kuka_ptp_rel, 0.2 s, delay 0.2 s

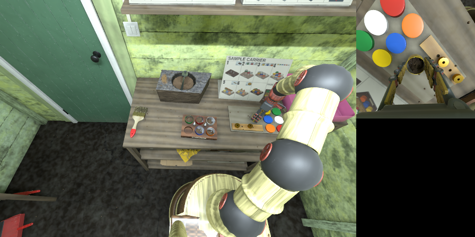R joints 30 32 33 75 0 40 -78, 583 -322 849, 0 1 -100, -74 68 0, 54. Torso joints 244. Base. Head 2 60. Camera 46 189 1719, 50 2 -86, 3 -100 0

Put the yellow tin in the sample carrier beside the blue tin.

PTP_REL {A1 0.00, A2 -0.75, A3 -0.20, A4 0.33, A5 -0.01, A6 0.60, A7 0.01}
GRIP(39.7)
